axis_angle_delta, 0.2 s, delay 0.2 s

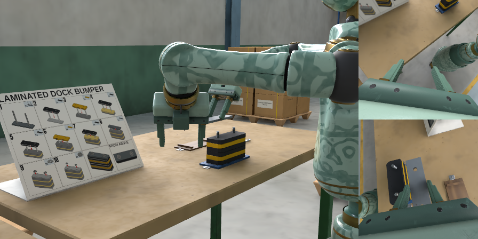R 513 -109 147, 15 54 -83, 96 -27 0, 44. L 374 495 192, 23 -52 -82, -91 -41 0, 72. Base. Camera -14 1343 403, 41 -89 -17, -91 -42 0

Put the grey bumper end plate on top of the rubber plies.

right position: -5.8 5.2 -0.2; rotation: 0.72 0.33 0.61 0.4; gripper: 3.3
left position: 0.0 0.0 0.0; rotation: 0.51 -0.81 0.28 0.1
base: 0.0 0.0 0.0
